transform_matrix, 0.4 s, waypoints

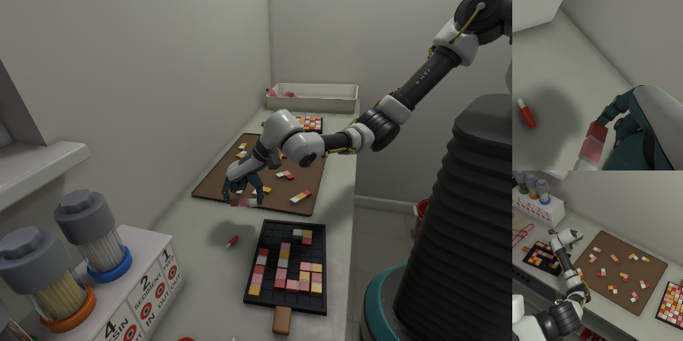R 542 -482 78, 1 -2 -100, 66 -75 2, 46, tips 15 5 124, 15 86 126, 7 45 62, -10 42 56, -22 42 51. Base. Camera 888 -28 526, -56 -63 -53, -72 69 -7
matrix: 0.750 0.661 0.012 0.542 0.661 -0.750 -0.017 -0.482 -0.003 0.021 -1.000 0.078; gripper: 0.046; thumb: 0.015 0.005 0.124; index: 0.015 0.086 0.126; middle: 0.007 0.045 0.062; ring: -0.010 0.042 0.056; little: -0.022 0.042 0.051
base: 0.000 0.000 0.000

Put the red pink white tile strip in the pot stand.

matrix: 0.892 0.453 0.000 0.576 0.453 -0.891 -0.016 -0.319 -0.007 0.014 -1.000 0.059; gripper: 0.031; thumb: 0.015 0.018 0.124; index: 0.015 0.074 0.125
